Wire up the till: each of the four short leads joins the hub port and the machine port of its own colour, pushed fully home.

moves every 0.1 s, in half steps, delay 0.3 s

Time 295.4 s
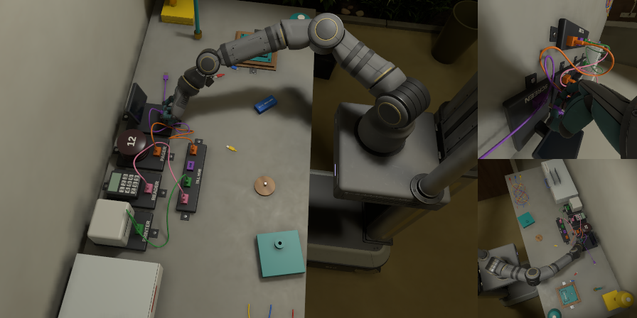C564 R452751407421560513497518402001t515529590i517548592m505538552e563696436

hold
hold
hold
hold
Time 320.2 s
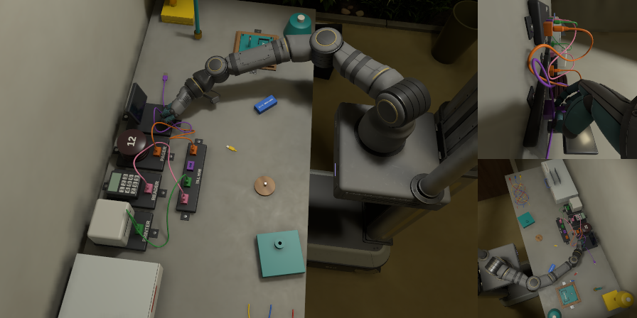C564 R452756408424564495474463411000t508532588i517547592m505537553e568716442

Rt507507498
Ri502490495
hold
hold
hold
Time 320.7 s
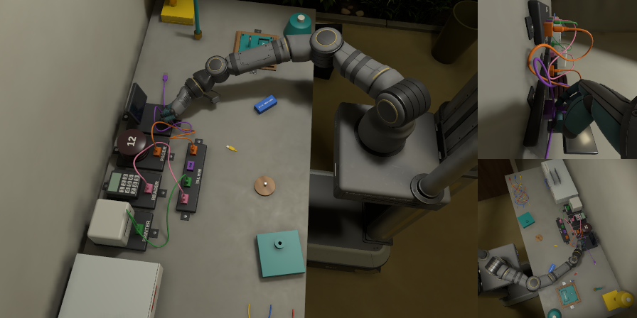C564 R452756408424564495474463411000t508532589i516547592m505537553e568716442

hold
R502508500
hold
R504506500
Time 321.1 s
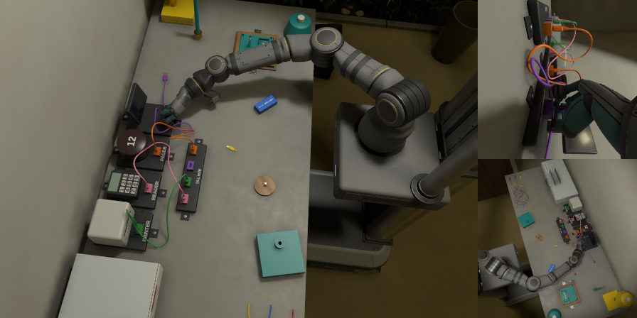C564 R452756408424564495474463411000t509532589i519547593m505537553e568715442

hold
R504506500
R504506500
hold
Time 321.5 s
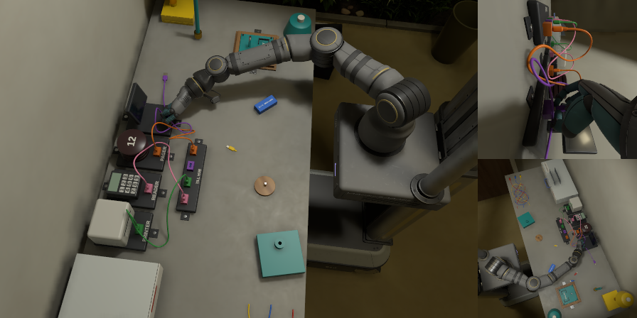C564 R452756408424564495474463411000t509532589i519547593m505537553e568715443

R504506500
hold
hold
hold
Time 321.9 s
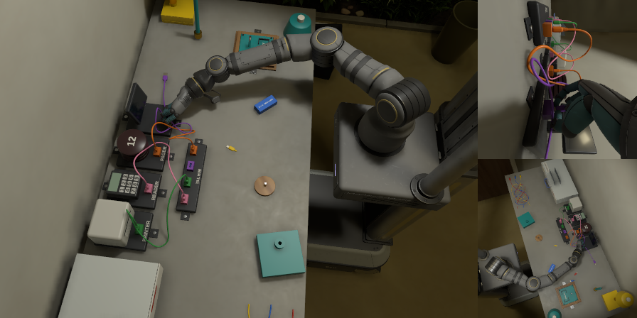C564 R452756408423564495474463411000t509532589i519547593m505537553e568715443

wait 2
R504506502500500502500t507510495i500488492
R504506502500500504500i500487492
R504506502500500506500
R502504504501500508500t507511495i503487492
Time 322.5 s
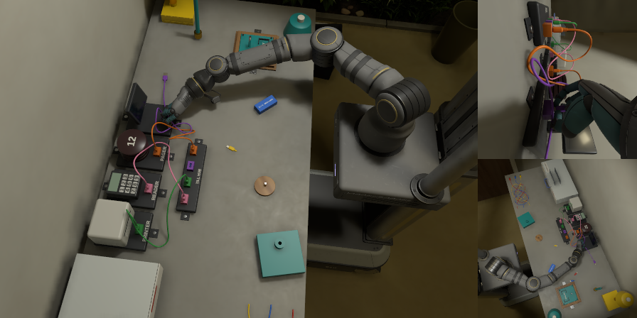C564 R452756408423564495474463411000t509532589i519547593m505537553e568715443

hold
R504506504500500506500
hold
hold
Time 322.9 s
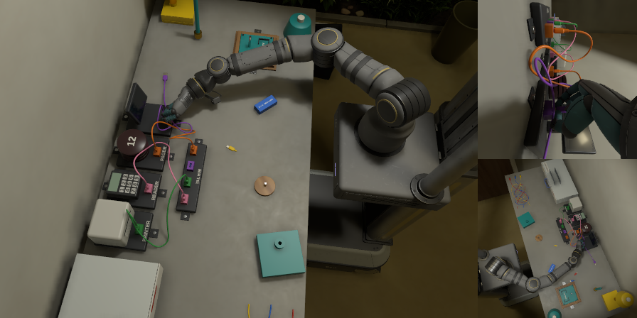C564 R452756408422562495475462411000t509532589i515547593m505537553e569717443

hold
hold
hold
hold
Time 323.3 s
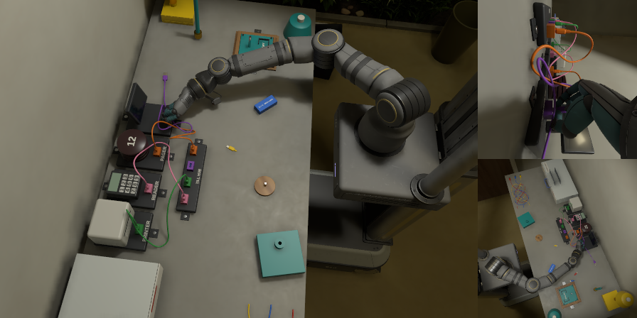C564 R453756408420560496476462411000t509532589i515548593m505537553e570718444

hold
hold
R500506502
hold
hold
R498508500
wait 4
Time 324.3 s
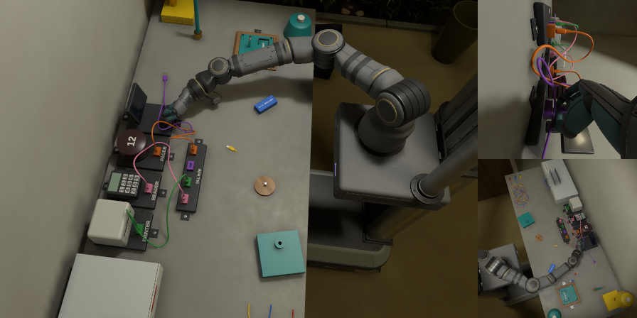C564 R452756408420560496476462411000t509532589i515548593m505537553e570718443

R500508502
hold
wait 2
Rt508516491i504482487
R500510500t509519488i505480484
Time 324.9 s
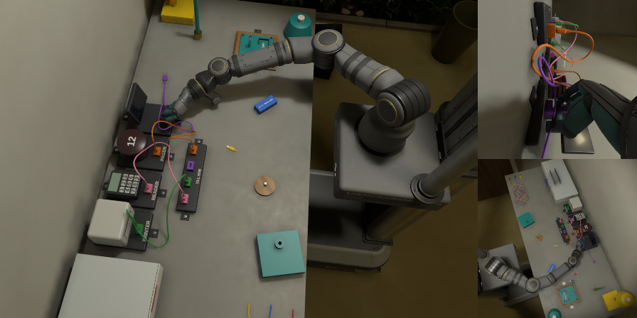C564 R452756408420560496476462411000t509532589i515548593m505537553e570718443

R500514500i505479484
R500518500
R500520502
R500524502
hold
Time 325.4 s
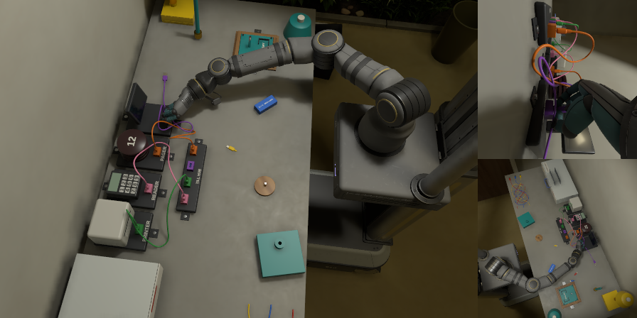C564 R452756408420560496476462411000t508532588i516547592m505538553e570719443

R500524500
hold
hold
hold
R498520500t509516491i504481487
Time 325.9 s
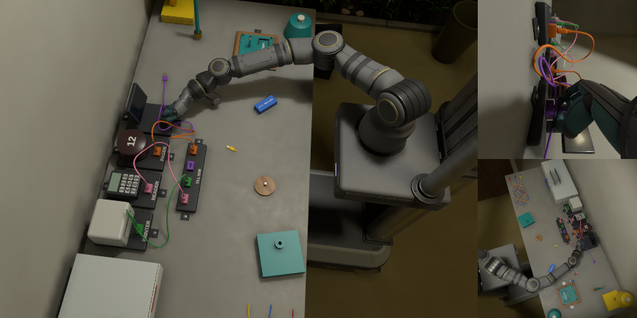C564 R452756408420560496476461411000t508533588i515548592m505538553e570719443

R498514500t509514493i504483489
R498510500t508513494i503484490
R498506500t508512495i503485491
R498502500t508511495i503486491
R498502500i502486492
R498500500t508511495i502487492
R498502500
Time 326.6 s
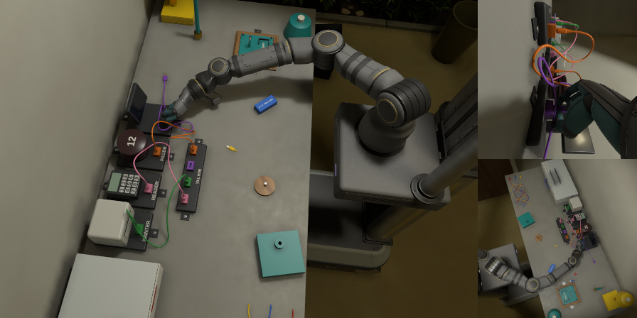C564 R452756408420560496476462411000t508532589i516547592m505538553e570719443

Rt507510495
hold
hold
hold
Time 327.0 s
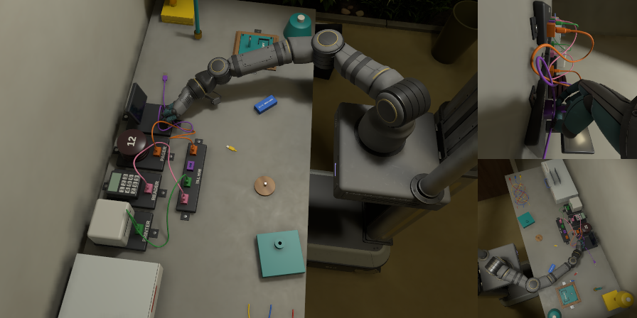C564 R452756408420560496476462411000t509532589i517547593m505538553e570718443

hold
R500502500t507510496
R500498500
R498496498
R498496498
R500496498
hold
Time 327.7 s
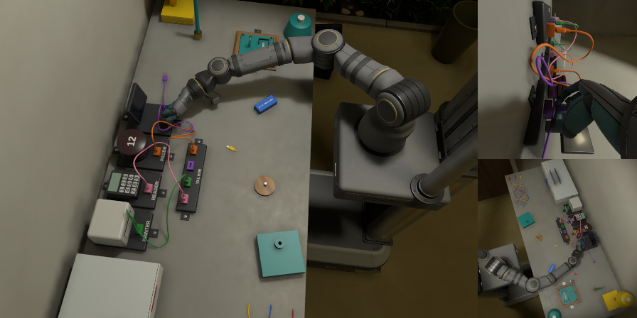C564 R452756408420560496476462411000t510531589i517547593m505538553e570718443

hold
hold
Rt505509496i501489494
R500500500t505506498i500492496
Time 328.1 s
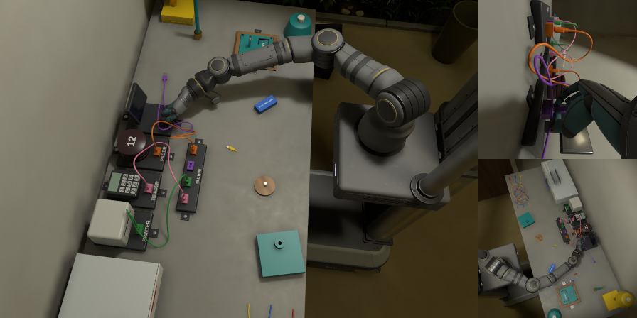C564 R452755408420560496476462411000t510531590i517547593m505538553e570718443

Rt505505498i501493496
hold
Rt504507497
Rt504508497i501491495
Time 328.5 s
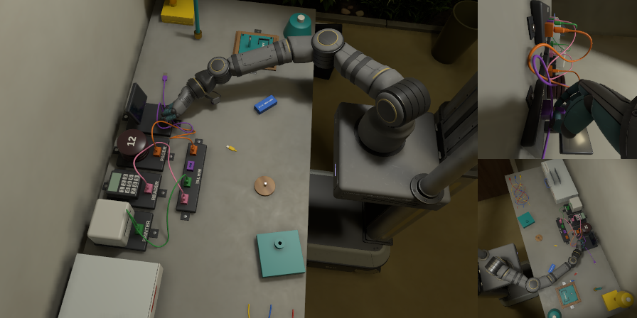C564 R452755408420560496476462411000t511530590i515547593m505538553e570718443

Rt504509496i501490494
Rt504510496
Rt504511495i499489493
Rt504511495
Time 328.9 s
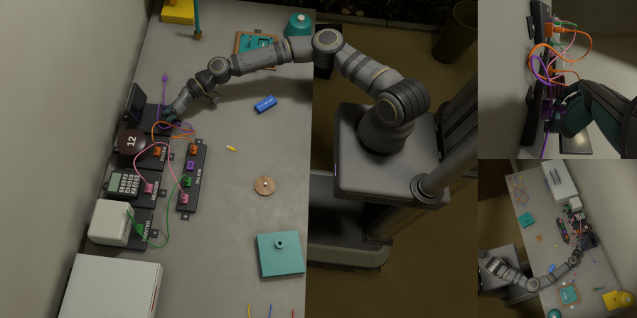C564 R452755408420560496476462411000t512530590i517547593m505538553e570718443

hold
Rt504509496
Rt504507497i502491495
R500496500t504505498i502493496
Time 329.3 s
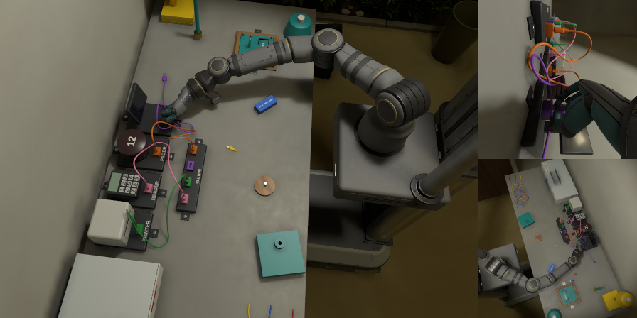C564 R452755408420560496476462411000t511531590i515548593m505538553e570718443

R502486502500504498500
R502474502500510494500t503507497i501492495
R504470500497524490500t502506498i500493496
R506470500497536484500t502506498
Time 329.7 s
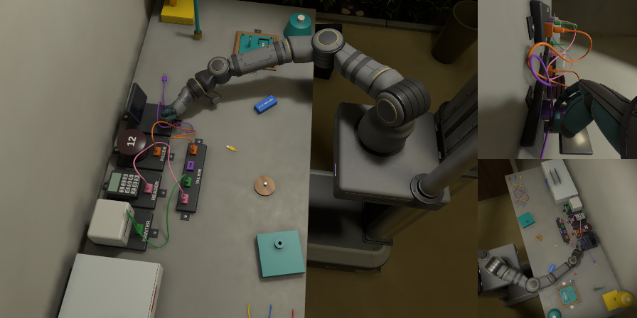C564 R452755408420560496476462411000t512530590i516548593m505538553e570718443

R508476499494546480500
R508478501492552479500
R510482501490554479500
R512484503490556477500
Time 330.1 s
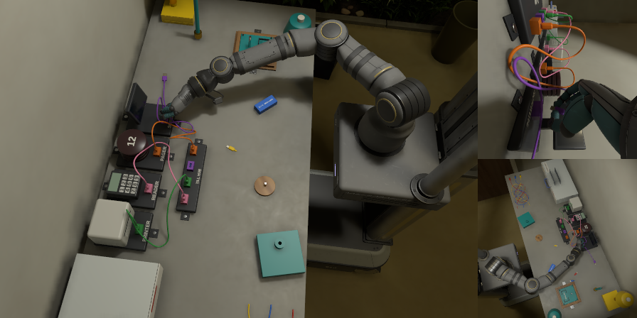C564 R453751408423564502466463414001t513529591i515548593m505538553e571711445

R514484505488558477500t502508496i502492495
R515484509486562477500t502509496i502491495
R517484511484564477500t502510495i502490494
R519484512482566477500t502511495i501489494
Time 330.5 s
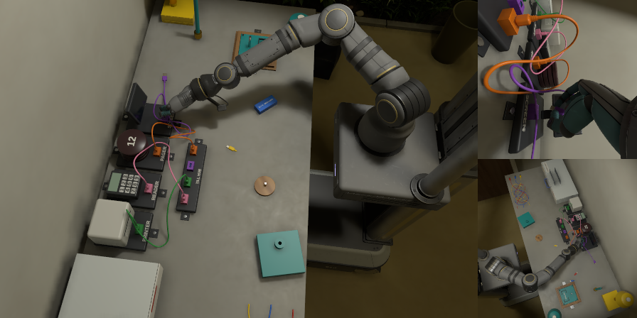C564 R455749408436574521437465431001t513529591i515548593m505538553e569694442

R521484512480568478500t503512494i502488492e486420405
R523486514476570480500i500488492e489440417
R527490514474572480500i499488492e493460434
R529496516470572482500
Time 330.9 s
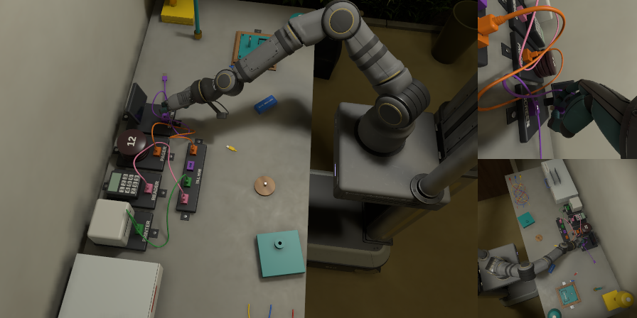C564 R458747410455583532414469459000t513530590i519547593m505538553e566676429

R531498515469572485500
R534502517467570487500t503511496i502489494
R536504517467570491500t503509496i502490494
R536508519465570495500t502506498i501493497
